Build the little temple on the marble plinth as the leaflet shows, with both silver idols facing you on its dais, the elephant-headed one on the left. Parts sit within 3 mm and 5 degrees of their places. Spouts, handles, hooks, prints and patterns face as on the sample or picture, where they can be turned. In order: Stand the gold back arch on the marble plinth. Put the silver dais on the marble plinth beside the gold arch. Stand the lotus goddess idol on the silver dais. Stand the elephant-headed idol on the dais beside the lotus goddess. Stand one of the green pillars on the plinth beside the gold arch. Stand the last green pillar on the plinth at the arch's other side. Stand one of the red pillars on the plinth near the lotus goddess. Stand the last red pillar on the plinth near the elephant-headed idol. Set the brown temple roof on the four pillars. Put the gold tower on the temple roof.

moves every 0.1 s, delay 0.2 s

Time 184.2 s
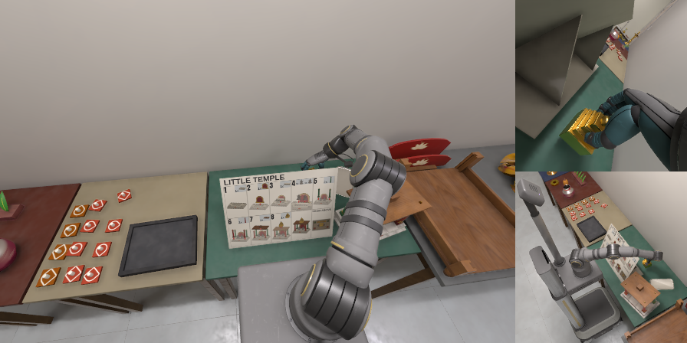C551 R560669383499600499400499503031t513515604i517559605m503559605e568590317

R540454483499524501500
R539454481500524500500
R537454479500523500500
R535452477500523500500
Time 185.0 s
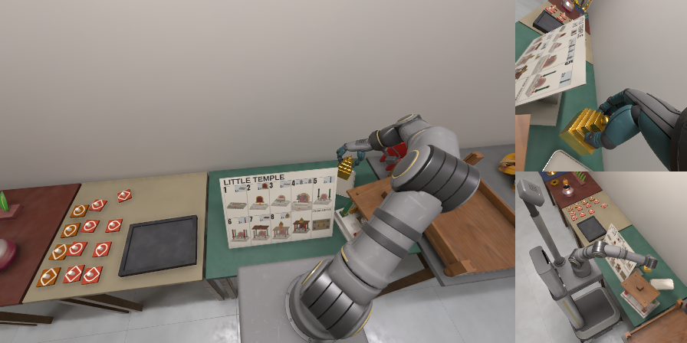C551 R584639371497600500415498553031t513515604i517559605m503559605e570568296

R534466471500524499500
R534473469500524499500
R534482466500523499500
R535489464500523499500
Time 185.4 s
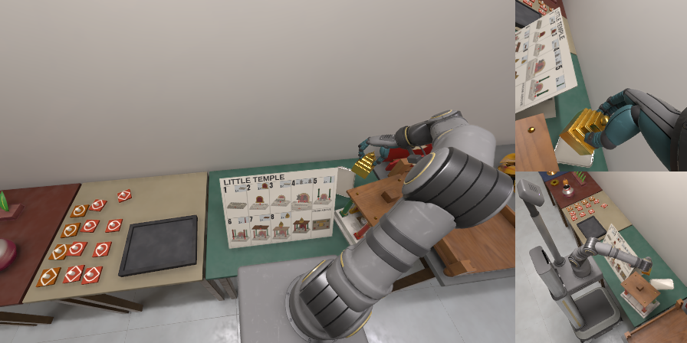C551 R595628362499600501433498574031t513515604i517559605m503559605e566560287

R535497462499523499500
R534503462499522499500
R529508466499519499500
R523512473499515499500
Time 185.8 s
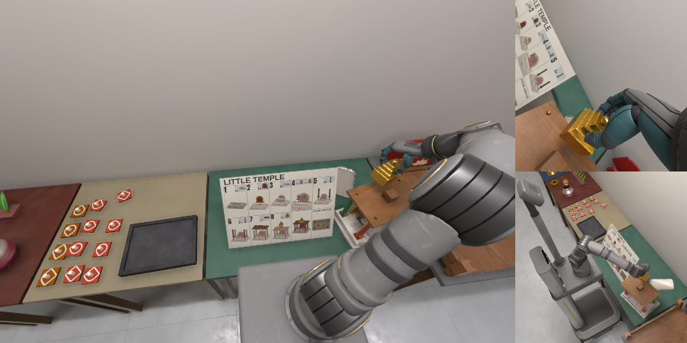C551 R606626350500600501454499589031t513515604i517559605m503559605e563557281

R514514483
R507514491499505500500
hold
hold
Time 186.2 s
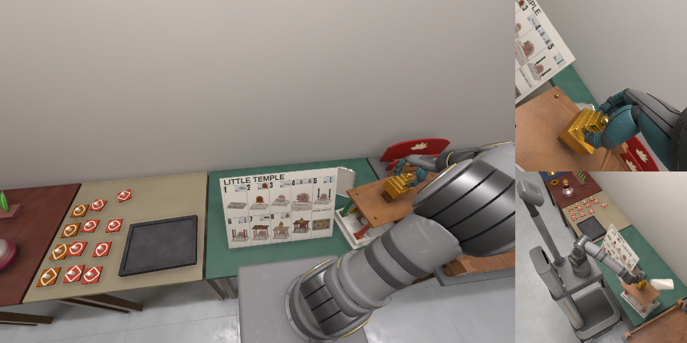C551 R612630343501600500466500594031t513515604i517559605m503559605e563556279

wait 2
R500500501
hold
R499500501
R499501501501500500500
R498503501
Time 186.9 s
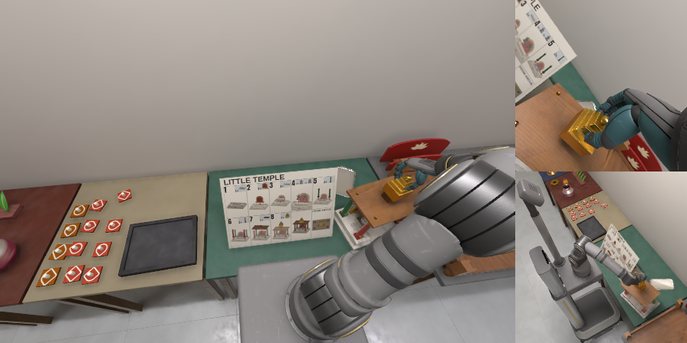C551 R612631343500600500466500594031t513515604i517559605m503559605e563556279

R499504501
R499505501
R500507501
R500509501
